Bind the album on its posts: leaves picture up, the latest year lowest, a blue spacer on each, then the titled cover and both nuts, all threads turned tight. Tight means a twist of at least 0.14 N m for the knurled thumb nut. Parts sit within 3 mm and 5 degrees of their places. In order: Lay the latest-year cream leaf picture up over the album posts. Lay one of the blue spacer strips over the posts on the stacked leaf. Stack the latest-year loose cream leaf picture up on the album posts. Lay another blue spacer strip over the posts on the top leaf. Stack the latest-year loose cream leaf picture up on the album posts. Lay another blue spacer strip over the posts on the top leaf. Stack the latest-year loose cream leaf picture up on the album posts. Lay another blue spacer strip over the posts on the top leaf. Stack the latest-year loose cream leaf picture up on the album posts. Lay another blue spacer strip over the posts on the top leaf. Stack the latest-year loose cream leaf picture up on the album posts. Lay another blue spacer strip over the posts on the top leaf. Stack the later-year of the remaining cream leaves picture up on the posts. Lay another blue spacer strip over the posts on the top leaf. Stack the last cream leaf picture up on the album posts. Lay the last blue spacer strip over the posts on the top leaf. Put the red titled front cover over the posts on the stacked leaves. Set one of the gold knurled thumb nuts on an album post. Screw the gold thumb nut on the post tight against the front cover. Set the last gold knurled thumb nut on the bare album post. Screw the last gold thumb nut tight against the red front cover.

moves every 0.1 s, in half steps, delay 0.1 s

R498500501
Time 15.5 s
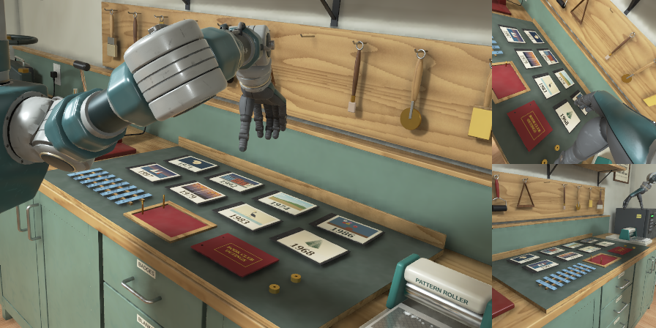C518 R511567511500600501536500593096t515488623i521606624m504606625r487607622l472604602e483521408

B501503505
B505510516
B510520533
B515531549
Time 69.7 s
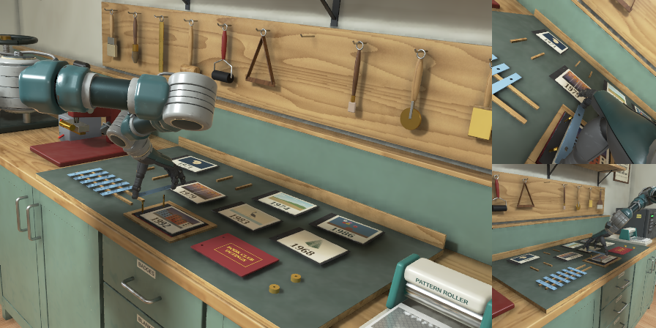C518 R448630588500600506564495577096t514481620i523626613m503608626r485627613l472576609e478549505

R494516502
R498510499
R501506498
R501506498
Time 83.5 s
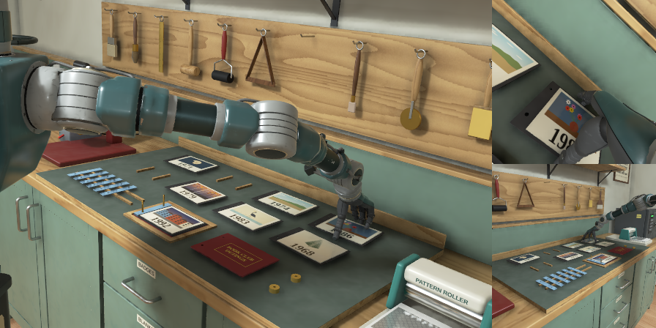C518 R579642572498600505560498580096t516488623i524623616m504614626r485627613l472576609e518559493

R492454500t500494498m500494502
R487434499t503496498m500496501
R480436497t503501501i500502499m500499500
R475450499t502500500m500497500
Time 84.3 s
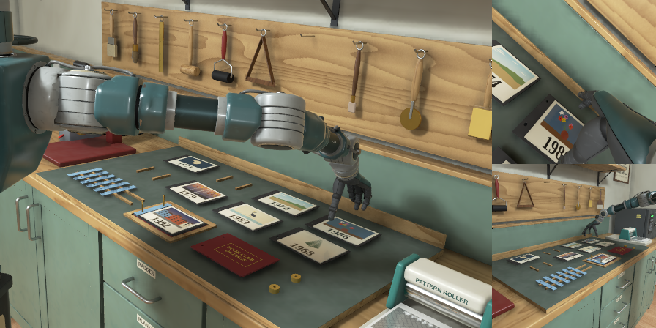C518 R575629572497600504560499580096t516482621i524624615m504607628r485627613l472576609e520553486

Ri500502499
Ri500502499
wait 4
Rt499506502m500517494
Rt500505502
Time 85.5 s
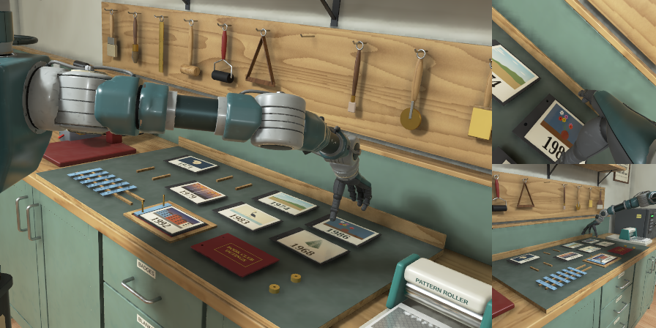C518 R575629572497600504560499580096t515488623i524627613m504626621r485627613l472576609e520553486

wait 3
R498510494502502499500
R502522491502506499500e499500513
R504524491
R502514493502504499500
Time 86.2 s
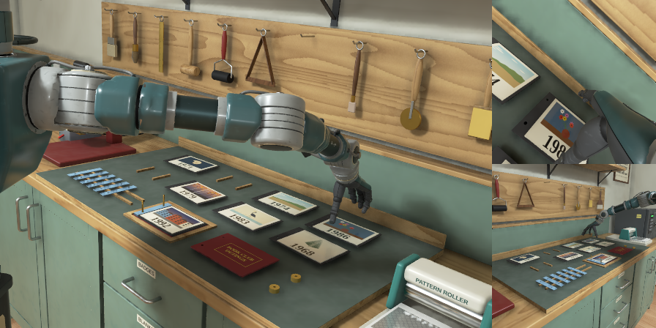C518 R576632572497600504562498578096t515487623i524627613m504626621r485627613l472576609e520552487

R498512494500504500500
R496506495
hold
hold
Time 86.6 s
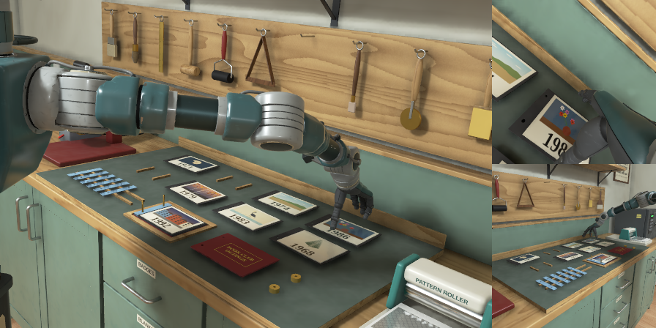C518 R577634571497600505563498577096t515487623i524627613m504626621r485627613l472576609e519553487

hold
R492510494t500501500
R489522491
R487528491t500501501
R490524495t500502501
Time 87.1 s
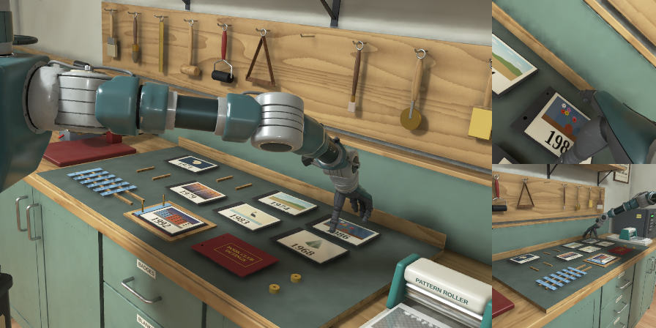C518 R576637570497600505564498577096t515488623i524627613m504626621r485627613l472576609e519553487

R494520495t500501500
R495514497t500499500
R495506497
Rt500499500
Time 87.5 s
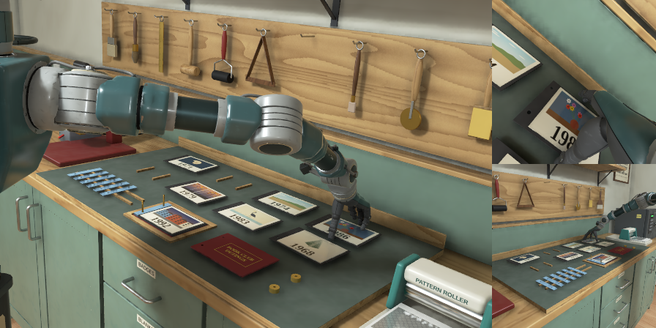C518 R576642570497600505564498577096t515489623i524627613m504626621r485627613l472576609e519555489

hold
hold
Rt501497499m500494502
Rt501498499
Rt501499500m500494502
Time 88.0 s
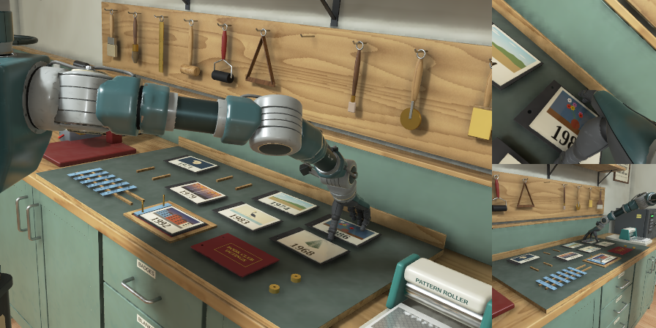C518 R576642570497600504564498577096t515487623i524627613m504622622r485627613l472576609e519555489

Rt501501500m500494502
Rt500503501m500494502
Rt500506502m500494502
Rt500508502m500494502
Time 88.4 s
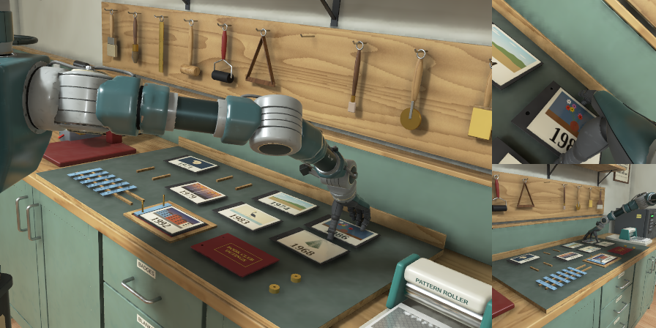C518 R576642570497600505563498577096t516488623i524627613m504616624r485627613l472576609e519555489

Rt499505501
Rt499504501
Rt499505501
hold
Rt498505501
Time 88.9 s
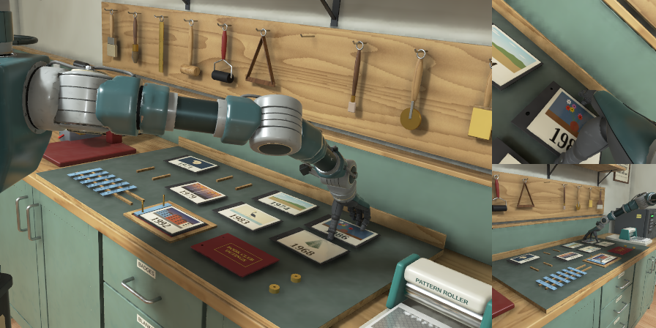C518 R576642570497600505564498577096t515489623i524627613m503616625r485627613l472576609e519555489

R495498497t498506501m501495501
R495502497t499507502
R495506497
hold
Rt501502500
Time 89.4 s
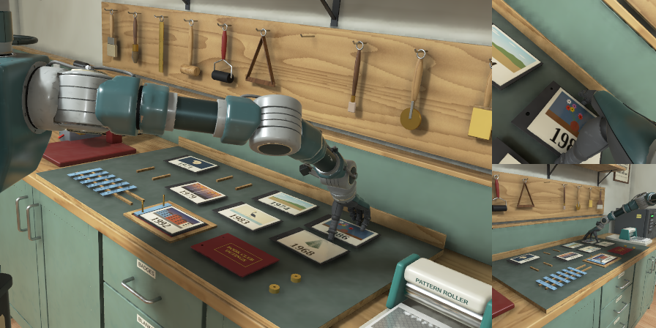C518 R576642570497600505564498577096t515489623i524627613m504616624r485627613l472576609e519555489

R495492497
R493476498t502502501
R491452498t502506502
R487436499t501507502m500497501
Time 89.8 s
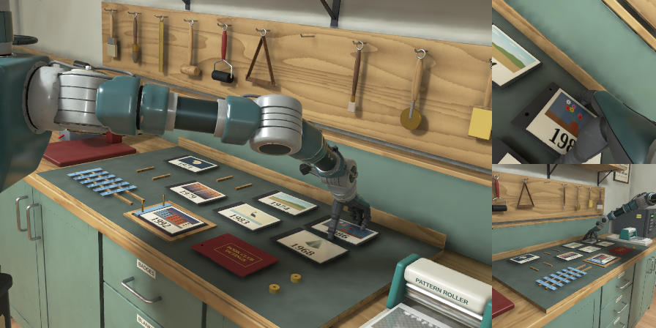C518 R576640570497600504563498577096t516488623i524627613m504614624r485627613l472576609e519554487

R481438499t499507502
R475452499t497505501m501496501
R479472500t496504501m501495501
hold
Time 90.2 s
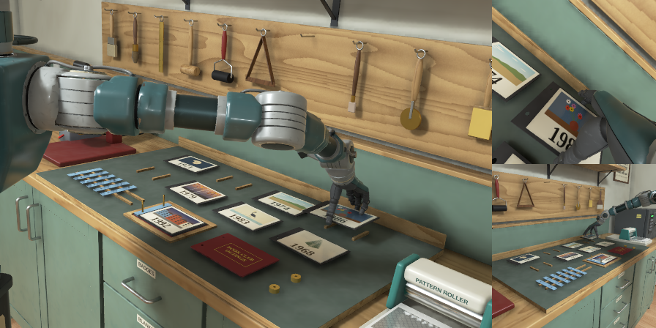C518 R573630570497600505564498577096t516490624i524627613m504616624r485627613l472576609e520551482

hold
hold
hold
hold
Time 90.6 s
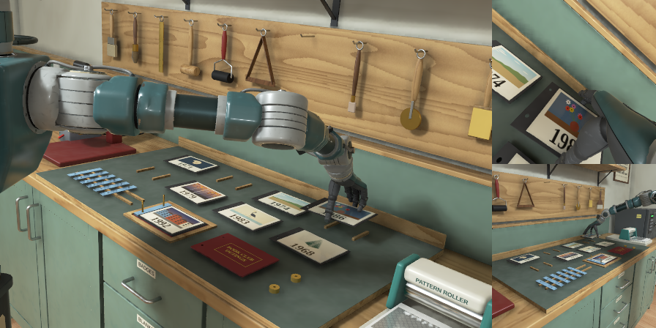C518 R572629570497600504564498577096t514489623i524627613m505615624r485627613l472576609e520551481

R497500497
hold
hold
hold
R472496498
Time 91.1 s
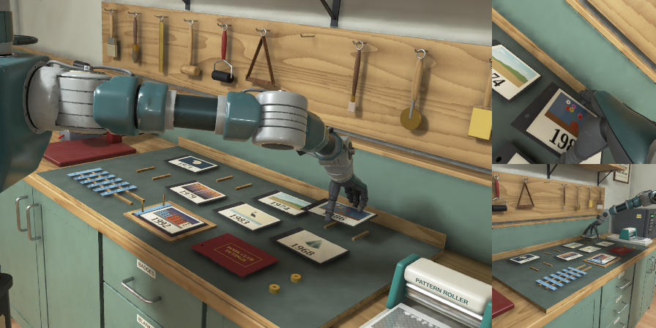C518 R572629570497600504564498577096t514489623i524627613m505615624r485627613l472576609e520551481

R447496497
R415494495501500502500
R393496496
R374496495501500502500
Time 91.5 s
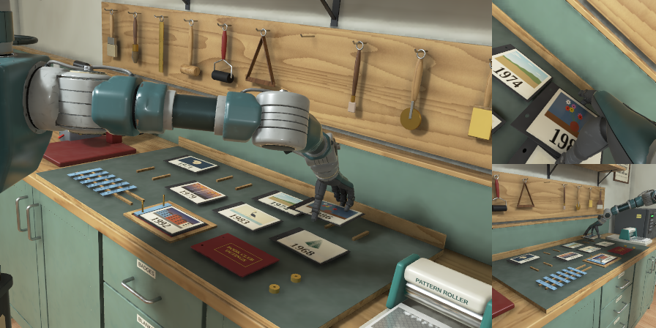C518 R558629570497600504564499577096t514489623i524627613m505615624r485627613l472576609e520550475

R363496496
R362496496501502502500
R361498494501502504500
R361496494
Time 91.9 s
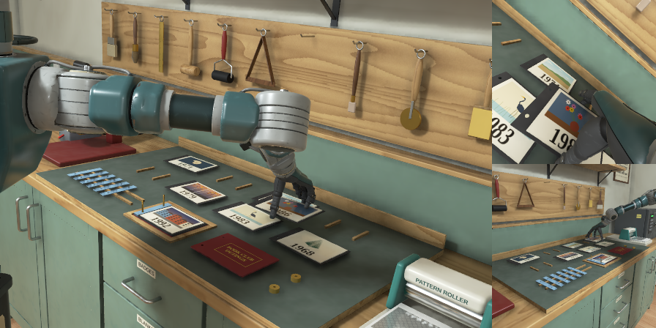C518 R534628569497600505564499577096t514489623i524627613m505615624r485627613l472576609e520549471

R361496494
R362496496499500502500
R363496496499502504500
R363496494
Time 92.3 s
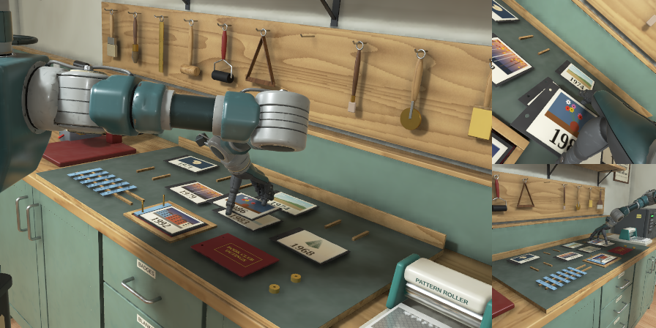C518 R503628569495600505565500576096t514489623i524627613m505615624r485627613l472576609e520550475

R363498494e500510566
R367496495501500502500e496508578
R380496497e491506584
R403502495e486514575
